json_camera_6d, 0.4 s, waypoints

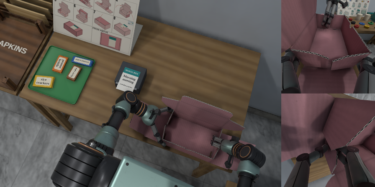R 335 204 1256, -26 -9 96, -94 -21 -27, 0, tips 0 -8 143, 12 11 147, -12 8 147. L 132 146 1269, 82 48 32, -38 86 -34, 126, tips 0 84 139, 12 -79 143, -12 -76 144. Base. Camera 1279, 0 -36 -93
{"right": {"position": [0.335, 0.204, 1.256], "rotation": [-0.226, 0.974, 0.031, -0.939, -0.209, -0.274], "gripper": 0.000, "thumb": [0.000, -0.008, 0.143], "index": [0.012, 0.011, 0.147], "middle": [-0.012, 0.008, 0.147]}, "left": {"position": [0.132, 0.146, 1.269], "rotation": [0.437, -0.152, -0.887, -0.381, 0.862, -0.335], "gripper": 0.126, "thumb": [0.000, 0.084, 0.139], "index": [0.012, -0.079, 0.143], "middle": [-0.012, -0.076, 0.144]}, "base": [0.000, 0.000, 0.000]}

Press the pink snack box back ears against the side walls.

{"right": {"position": [0.335, 0.205, 1.259], "rotation": [-0.224, 0.974, 0.030, -0.939, -0.207, -0.276], "gripper": 0.014, "thumb": [0.000, -0.018, 0.145], "index": [0.012, 0.017, 0.146], "middle": [-0.012, 0.016, 0.147]}, "left": {"position": [0.134, 0.147, 1.271], "rotation": [0.437, -0.151, -0.886, -0.380, 0.862, -0.335], "gripper": 0.126, "thumb": [0.000, 0.083, 0.140], "index": [0.012, -0.076, 0.145], "middle": [-0.012, -0.075, 0.145]}, "base": [0.000, 0.000, 0.000]}
